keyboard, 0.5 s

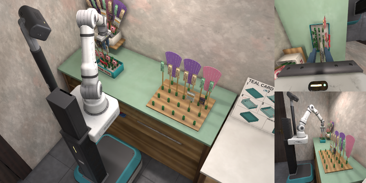R -302 1314 1497, 1 100 0, -60 1 -80, 27. Base. Camera 1566, -4 78 63, 100 5 0

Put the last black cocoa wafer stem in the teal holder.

> d2 r46 s2
